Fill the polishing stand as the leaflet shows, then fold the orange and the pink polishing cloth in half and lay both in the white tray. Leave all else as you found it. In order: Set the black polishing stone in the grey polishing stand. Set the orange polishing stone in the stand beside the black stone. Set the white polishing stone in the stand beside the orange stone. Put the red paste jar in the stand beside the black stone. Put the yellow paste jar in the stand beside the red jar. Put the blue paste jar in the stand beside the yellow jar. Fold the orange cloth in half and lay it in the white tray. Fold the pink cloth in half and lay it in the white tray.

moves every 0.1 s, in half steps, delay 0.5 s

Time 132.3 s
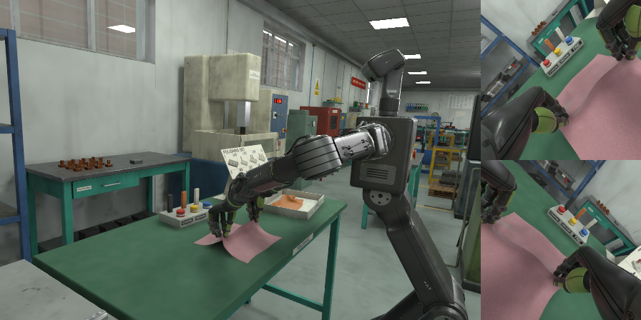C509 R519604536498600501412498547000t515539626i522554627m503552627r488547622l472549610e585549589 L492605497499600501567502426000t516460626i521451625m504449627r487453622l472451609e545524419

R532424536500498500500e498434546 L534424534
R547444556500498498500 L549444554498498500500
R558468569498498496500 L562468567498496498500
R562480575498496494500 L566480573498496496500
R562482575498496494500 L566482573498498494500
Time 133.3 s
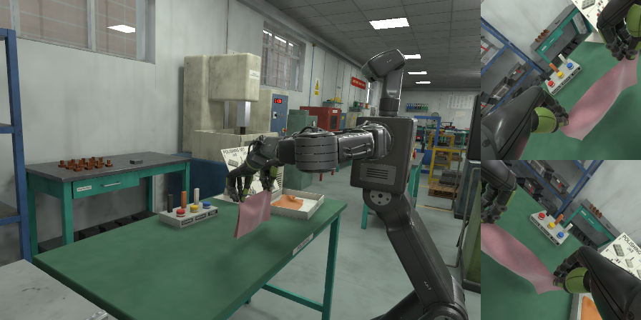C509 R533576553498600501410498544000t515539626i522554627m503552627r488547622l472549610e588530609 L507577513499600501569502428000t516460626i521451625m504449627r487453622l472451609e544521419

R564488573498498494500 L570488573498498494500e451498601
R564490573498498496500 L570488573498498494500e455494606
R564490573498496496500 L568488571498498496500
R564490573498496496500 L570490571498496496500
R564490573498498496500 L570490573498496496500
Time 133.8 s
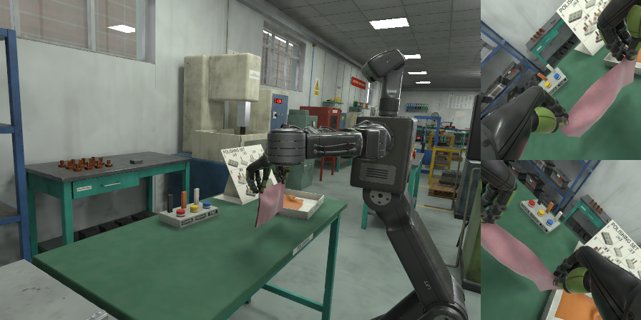C509 R549573573502600499409502542000t515539626i522554627m503552627r488547622l472549610e604529630 L525573532502600499571497430000t516460626i521451625m504449627r487453622l472451609e530521436

R564494571498498494500 L568494571498498496500
R562494573498496494500 L568494571498498496500
R560496571498496496500 L566496571498498496500e512496616
R562498571498498496500 L568498571498496496500e518494611
R562500573496498496500 L566500571498496496500
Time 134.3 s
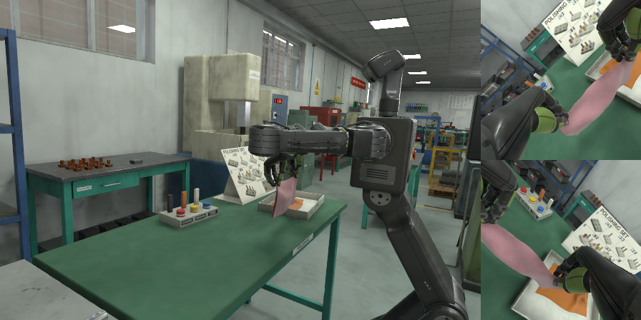C509 R566570593506600497408506539000t515539626i522554627m503552627r488547622l472549610e629527645 L543571551507600497573493432000t516460626i521451625m504449627r487453622l472451609e519520465

R560502571496496496500 L564502569498498494500
R556506571498496496500 L564506569498498494500
R554512569498498496500 L560510567498496496500
R549518566498498496500 L553518565
R543522560498498496500 L547524560500498496500e543510564
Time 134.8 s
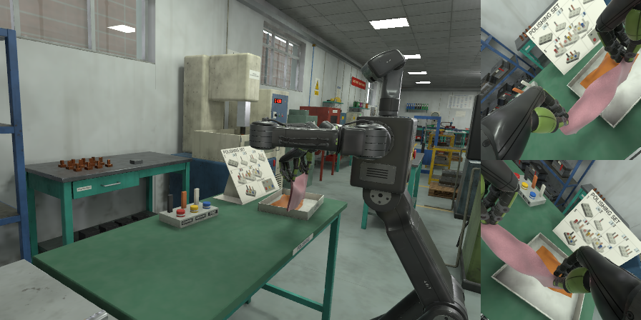C509 R584570615510599494407512536000t515539626i522554627m503552627r488547622l472549610e668523649 L563570573510599494575488435000t516460626i521451625m504449627r487453622l472451609e522519503

R529532551 L533532550e536518546
R510542542500498500500 L514540539e528520533
R488548531502498502500 L489548529502498502500e515534513
R471548520504500504500 L471550520504498506500e506550500
R463542516504500508500 L463546516504500506500e501554490
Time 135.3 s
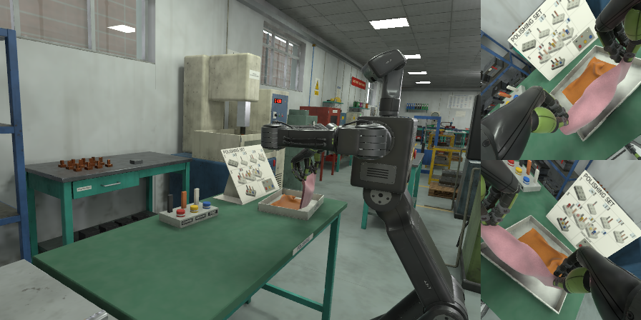C509 R598573633514599492407515533000t515539626i522554627m503552627r488547622l472549610e687521644 L577574590514599492576485436000t516460626i521451625m504449627r487453622l472451609e532522522

R463546514504500508500 L461548512504500506500e503558488
R465540516504500508500 L463542514504500508500e505550490
R465540516504500506500 L465542514504500508500e510552491
R465536516504502506500 L465538514504498506500e508538492
R467536514502502506500 L465538514504498506500e506526494
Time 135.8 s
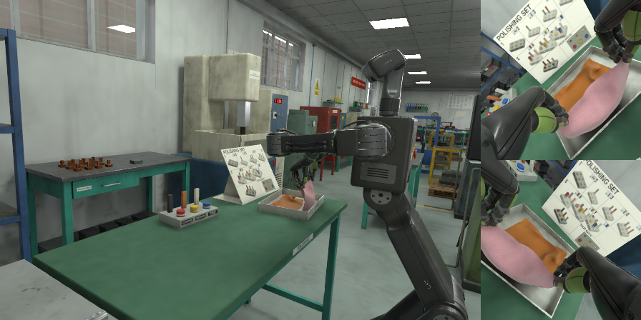C509 R596586642512599493406514532000t515539626i522554627m503552627r488547622l472549610e689522643 L576586600512599493576486437000t516460626i521451625m504449627r487453622l472451609e538529529

R467534514502500506500 L465536514504500506500e508526496
R467534514504500506500 L467534514504500506500e512534495
R467530516504500508500 L467530514504500506500e510528497
R469528516 L469530514502500506500
R469526514502500506500 L469528514502500506500
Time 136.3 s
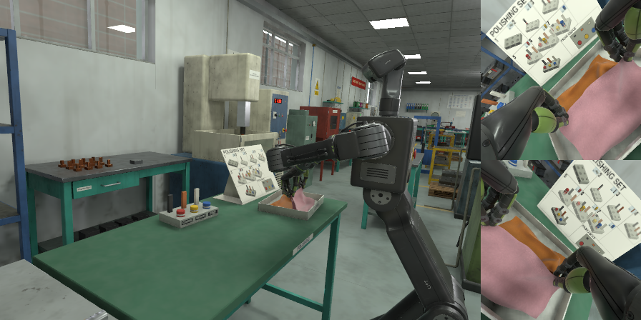C509 R586597647507600496406508533000t515539626i522554627m503552627r488547622l472549610e680527646 L566597605507600496577492437000t516460626i521451625m504449627r487453622l472451609e539543525

R471522512504500506500e470512504 L473524511504500506500e510518499
R482514507 L482516505e508516498
Le506508500
hold
hold
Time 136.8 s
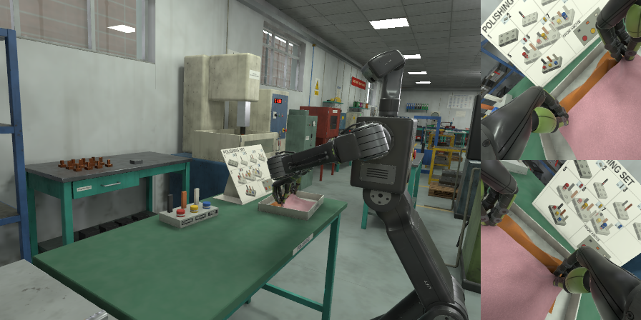C509 R577607652502600498405503533000t515539626i522554627m503552627r488547622l472549610e672532648 L557607609502600498577497437000t516460626i521451625m504449627r487453622l472451609e540549524

hold
hold
R498496496 L500498496
L498498494
hold
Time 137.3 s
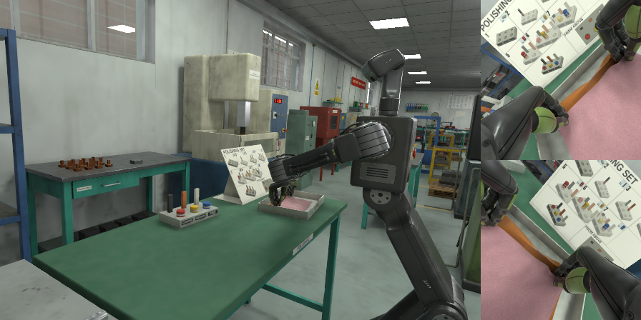C509 R574610654500600500405500533000t515539626i522554627m503552627r488547622l472549610e668534648 L553610611500600500577500437000t516460626i521451625m504449627r487453622l472451609e542552524

hold
hold
Lm500508496
Rt501514495i499492497m501496497r500503500l500503500 Lt500487495i499505498m500505497r500497500l500497501
Rt500503497i499501498m501504498r500507500l499510501 Lt500498498i500494501m500496498r500489501l499491501
Rt500493498i499508499m501511499r499516500l500514500 Lt500508499i500488501m501490498r500487500l500485501
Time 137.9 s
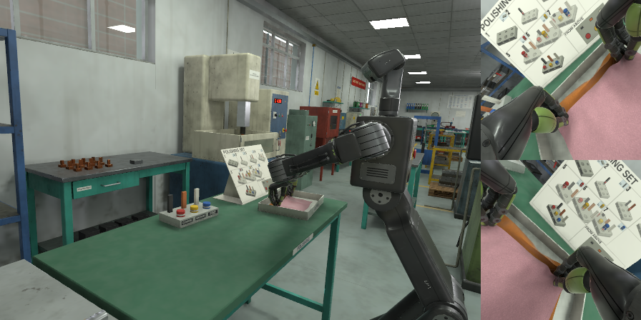C509 R573609654500600500405500533000t515539626i522554627m503552627r488547622l472549610e668534648 L553610610500600500577500437000t516460626i521451625m504449627r487453622l472451609e541552523

Rt500491499i499511500m501510499r500513500 Lt500511499i501486500m501489498l500490500
Rt500490500i500508500m501508500r500510500 Lt500512500i500489500m500489500r500492499l501494499
Rt500495500i500503500m500503500l501504499 Lt500506500i499495500m500495501l501496499
Lt500501500i499499500
R500498496l500502500 Lm500501500
R496496498500500504500 L496496500500500502500
R490496503502500506500 L490496503502500506500
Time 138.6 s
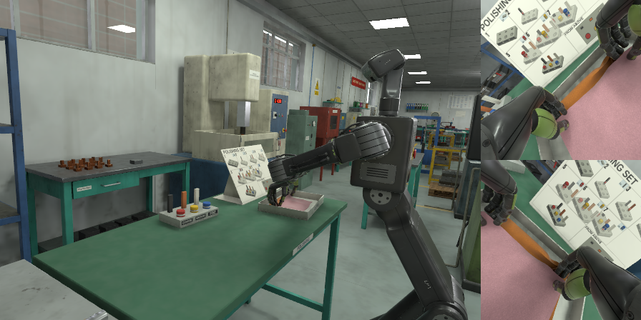C509 R573609654500600500405500533017t515532624i521564626m504563625r487562622l472563610e668534648 L553610611500600500577500437016t515468624i522437625m504438625r487439622l472438609e541552523

R484494507504502508500 L484494505505500510500
R480492507507500512500t500496500i500504500m500504500r500504500l500504500 L480492507507500512500t500504500i500497500m500496500r500496500l500496500e504506502
R482478505t500493500i500507500m500507500r500507500l500507500 L482478507t500507500i500493500m500493500r500493500l500493500
R488462503502500504500i500506500m500506500 L488462505502500504500i500494500
R492438500500500500500 L492440502500500500500
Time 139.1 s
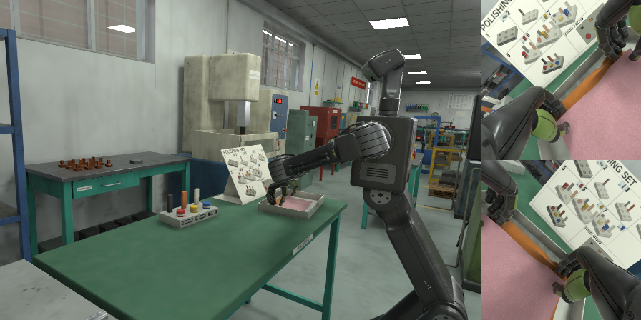C509 R572609654498600501405498533019t515530624i521564626m504564625r487564622l472566609e668534648 L552610611498600500577502437018t515470624i521436625m504436625r487436621l473434609e541552523

R498426498498500494500 L498428498498500494500
R500446496 L500446496
R500476496 L500474498
hold
hold
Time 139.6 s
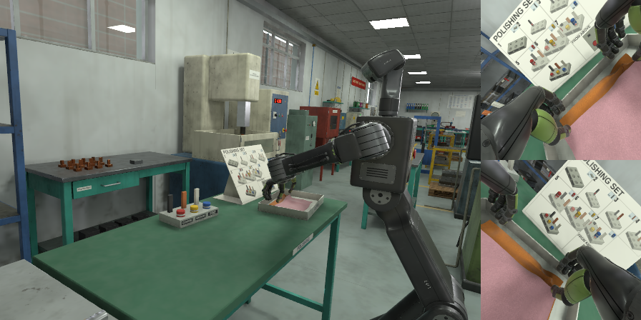C509 R568602656493600503406492533032t515524624i521570626m504570625r487570622l472572609e668533648 L548602613493600503577508437031t515476624i521430625m504430625r487430621l473428609e540550524

R526480493t500496501i500504500m500504500r500504500l500504500 L517480477t500503500i500497500m500497500r500497500l500497500
R553462487t500484501i500516500m500516500r500516500l500516500 L534462452t500515500i500485500m500485500r500487500l500485500
R579446482t500473500i500527500m500522501r500527500l500522497 L547446434t500527500i500474500m500478501r500476501l500480499e477484477
R589440477t500470498i500530498m500529500r501525500l500522494 L552440425t500529499i500469498m500471500r500469500l500477495e479482481
R591438479t500479498m500522499r500517499l501513495 L554438421t500520499i500479498m500477499e483484485
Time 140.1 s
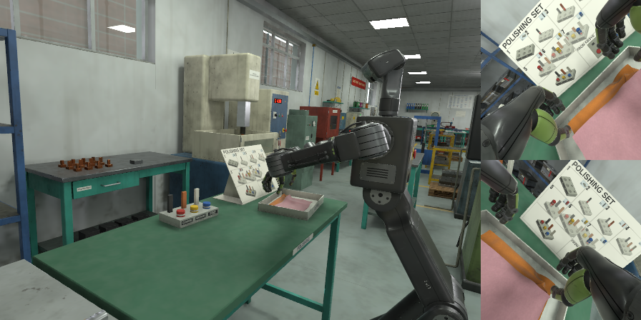C509 R568595656495600502406495533032t515523624i521570626m504571625r487571622l472572609e668530649 L548596613495600502577505437032t515476624i521430625m504430625r487429621l473427609e539547524

R585442482r500510499l500508496 L552442425t500512499r500488499l500490495e488486491
R553464487i500502500r500507499l500505497 L532462454l499494497
Rr500504500 Lm500499500
L500498496
hold
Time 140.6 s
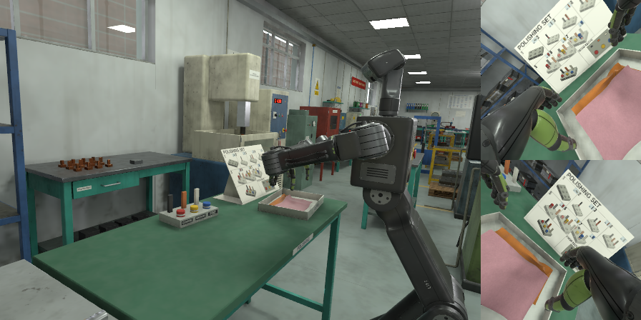C509 R585583653494600503406494533091t515494624i521601625m504599626r488599622l472597606e683524645 L558584599495600503577506437089t515504624i521400625m504402626r487400622l473403606e535544519

hold
L502498496
R504496496
R504496496
hold
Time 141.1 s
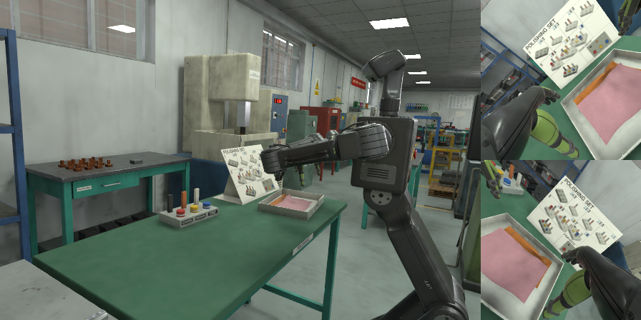C509 R594578651495600502406494533096t515488623i521606624m504607625r487607622l473601604e695520640 L563578592495600502577505437096t515512623i521394624m504394625r487393622l472395602e533542518

hold
hold
hold
hold
hold
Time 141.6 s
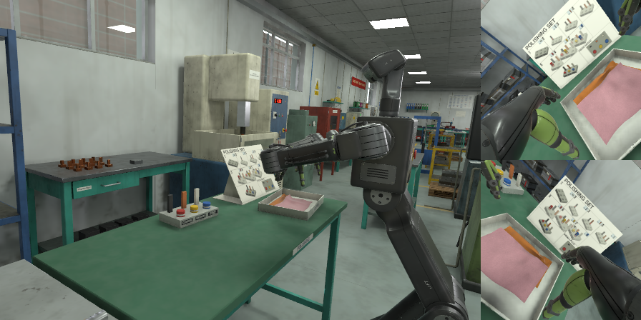C509 R595577651495600502406494533096t515488623i521606624m504607625r488607622l473601604e695520640 L563578591495600502577505437096t515512623i521394624m504394625r487393622l472395602e533542518

hold
hold
hold
hold
hold
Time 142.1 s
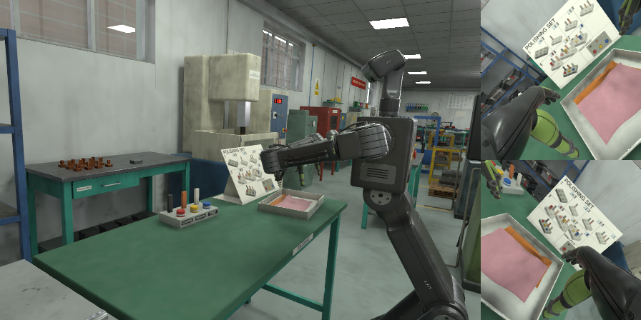C509 R595577651495600502406494533096t515488623i521606624m504607625r488607622l473601604e695520640 L563578591495600502577505437096t515512623i521394624m504394625r487393622l472395602e533542518

hold
